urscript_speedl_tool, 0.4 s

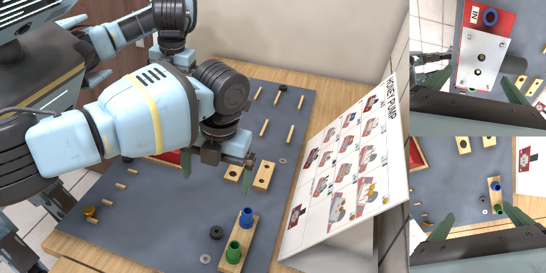R 27 471 458, -1 100 0, 93 0 -36, 110. L -77 467 787, 0 100 0, 93 0 -37, 110. Base. Camera 626, 1 62 78, 100 -1 0

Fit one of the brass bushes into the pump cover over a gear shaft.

speedl(in_tool([0.000, 0.000, 0.000, 0.00, 0.00, 0.00]), a=5) # right
rq_move(0) # right
speedl(in_tool([-0.207, -0.028, 0.006, 0.00, 0.00, 0.00]), a=5) # left
rq_move(0) # left
set_base([0.000, 0.000, 0.000])
